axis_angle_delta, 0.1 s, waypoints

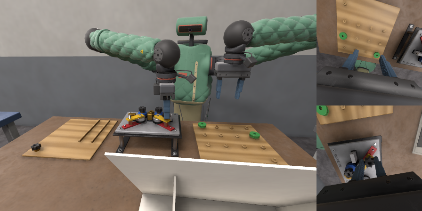R 804 -46 135, 1 1 -100, 97 23 2, 28. L 708 173 189, 0 0 -100, 14 -99 0, 60. Camera 1300 44 376, -90 -22 -38, -23 97 -1

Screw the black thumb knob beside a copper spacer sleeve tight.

right position: -0.1 -0.2 -0.1; rotation: 0.01 0.01 -1.00 41.7; gripper: 0.0
left position: 0.0 0.0 0.0; rotation: -0.83 0.54 -0.16 0.1
